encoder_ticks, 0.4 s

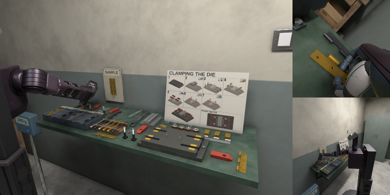R joints 58 27 -43 48 79 -69 -57, 622 -173 1, 0 0 -100, 49 87 0, 9, tips 15 23 91, 15 52 92, 5 38 53, -8 34 48, -18 34 43. Torso joints 665. Base. Camera -742 -631 469, 96 -2 -29, -3 -100 -5
2709,2350,1554,2594,2949,1261,1397,9,15,23,91,15,52,92,5,38,53,-8,34,48,-18,34,43,665,0,0,2048

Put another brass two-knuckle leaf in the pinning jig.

2719,2368,1557,2643,2946,1236,1437,0,15,30,89,16,46,89,5,38,53,-8,35,47,-18,35,43,665,0,0,2048
